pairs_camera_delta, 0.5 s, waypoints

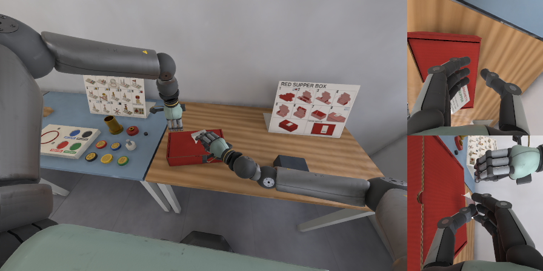R -8 13 624, -64 -42 64, -3 -82 -56, 0, tips 0 -5 144, 23 3 146, 0 8 146, -23 2 146. L -134 -53 683, -2 55 84, -10 -83 54, 20, tips 0 19 145, 23 -18 147, 0 -18 147, -23 -18 147. Base. Camera 632, 0 -67 -75

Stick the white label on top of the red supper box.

R: position x=+1 y=+4 z=+5 rotation rx=-2.1 ry=-1.4 rz=+10.5 grip=+1 thumb thumb_x=+0 thumb_y=+7 thumb_z=-4 index index_x=+0 index_y=-1 index_z=-1 middle middle_x=+0 middle_y=-10 middle_z=-5 ring ring_x=+0 ring_y=-1 ring_z=-1 | L: position x=+20 y=-1 z=+1 rotation rx=+0.0 ry=+0.0 rz=+0.0 grip=+1 thumb thumb_x=+0 thumb_y=+0 thumb_z=+0 index index_x=+0 index_y=+0 index_z=+0 middle middle_x=+0 middle_y=+0 middle_z=+0 ring ring_x=+0 ring_y=+0 ring_z=+0 | base forward=+0 left=+0 turn_left=+0.0
